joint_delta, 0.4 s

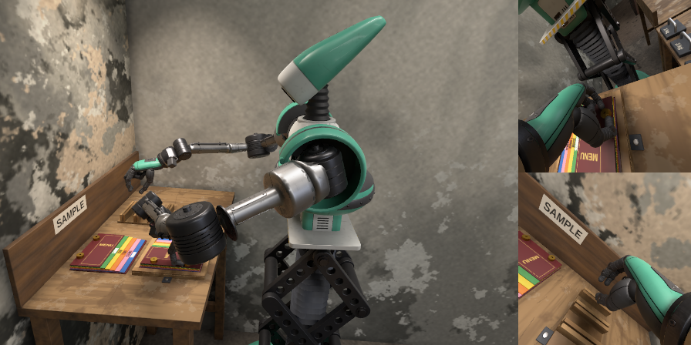R joints 48 49 -52 102 28 -50 42, 606 -181 998, 33 6 -94, 93 17 34, 21, tips 15 29 125, 24 65 125, 6 65 125, -10 40 66, -21 39 60. L joints 73 34 -92 90 109 -87 -107, 355 83 889, 0 0 -100, 94 34 0, 10, tips 23 -29 107, 18 -64 108, 7 -45 63, -10 -43 56, -22 -42 51. Torso joints 334. Base. Camera 144 908 1500, 2 -94 -35, -100 -4 6

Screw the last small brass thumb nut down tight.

R499500500500499501501501t500500500i500500500m500500500r500500500l500500500 L520538510541526524567518t493513500i499486499m500502510r500503506l500501504 B500500500
